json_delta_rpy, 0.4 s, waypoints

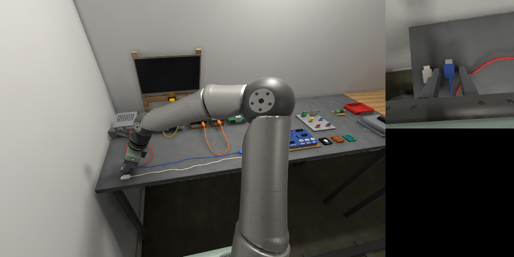R 441 327 27, 2 49 -87, 100 -4 0, 32. Base. Head -10 40. Camera 16 135 541, 75 -13 -64, -17 -99 0

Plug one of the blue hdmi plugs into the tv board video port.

{"arm": {"position": {"x": -0.9, "y": 3.3, "z": -11.1}, "rotation": {"roll": 0.0, "pitch": -0.1, "yaw": 0.0}}, "base": {"forward": 0.0, "left": -0.1, "turn_left": 0.0}}
